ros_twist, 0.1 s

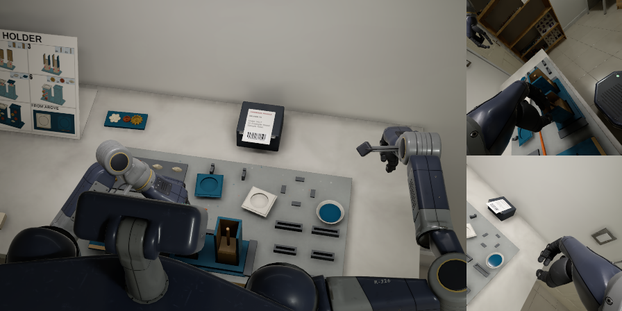R 552 -398 302, 0 0 -100, 98 18 0, 13, tips 15 33 125, 24 60 125, 6 61 125, -10 40 66, -21 39 59. L 402 81 159, 0 -3 -100, 2 100 -3, 13, tips 15 -33 124, 24 -61 125, 6 -61 126, -10 -40 66, -21 -39 59. Base. Camera -419 -241 1621, 57 12 -81, 18 -98 -2

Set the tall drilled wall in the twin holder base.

right_twist: {linear: {x: 0.000, y: 0.000, z: 0.000}, angular: {x: 0.00, y: 0.00, z: 0.00}}
right_gripper: {position: 0.013}
right_thumb: {thumb_x: 0.000, thumb_y: 0.000, thumb_z: 0.000}
right_index: {index_x: 0.000, index_y: 0.000, index_z: 0.000}
right_middle: {middle_x: 0.000, middle_y: 0.000, middle_z: 0.000}
right_ring: {ring_x: 0.000, ring_y: 0.000, ring_z: 0.000}
right_little: {little_x: 0.000, little_y: 0.000, little_z: 0.000}
left_twist: {linear: {x: 0.069, y: 0.041, z: 0.089}, angular: {x: 0.00, y: 0.00, z: 0.00}}
left_gripper: {position: 0.023}
left_thumb: {thumb_x: 0.000, thumb_y: 0.082, thumb_z: 0.000}
left_index: {index_x: 0.000, index_y: -0.080, index_z: 0.000}
left_middle: {middle_x: 0.002, middle_y: -0.077, middle_z: 0.000}
left_ring: {ring_x: 0.000, ring_y: 0.000, ring_z: 0.000}
left_little: {little_x: 0.000, little_y: 0.000, little_z: 0.000}
cmd_vel: {linear: {x: 0.000, y: 0.000}, angular: {z: 0.00}}
